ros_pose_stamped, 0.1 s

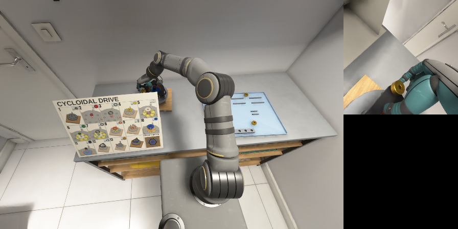R 549 244 132, 0 0 -100, 15 99 0, 27, tips 13 12 104, 12 68 106, 5 37 62. Base. Head -6 57. Camera 10 152 689, 55 -6 -83, -10 -99 0
pose: {position: {x: 0.5489, y: 0.2435, z: 0.1315}, orientation: {x: 0.073, y: 0.997, z: -0.001, w: 0.002}}
gripper: {position: 0.0274}
thumb: {thumb_x: 0.0128, thumb_y: 0.0124, thumb_z: 0.1042}
index: {index_x: 0.0124, index_y: 0.0681, index_z: 0.1056}
middle: {middle_x: 0.0051, middle_y: 0.0368, middle_z: 0.0619}
base: {forward: 0.0000, left: 0.0000, turn_left: 0.000}
head: {pan: -0.103, tilt: 0.987}

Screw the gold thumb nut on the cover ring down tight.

pose: {position: {x: 0.5576, y: 0.2326, z: 0.1319}, orientation: {x: 0.073, y: 0.997, z: -0.001, w: 0.001}}
gripper: {position: 0.0264}
thumb: {thumb_x: 0.0129, thumb_y: 0.0124, thumb_z: 0.1042}
index: {index_x: 0.0126, index_y: 0.0655, index_z: 0.1055}
middle: {middle_x: 0.0048, middle_y: 0.0368, middle_z: 0.0618}
base: {forward: 0.0000, left: -0.0001, turn_left: 0.000}
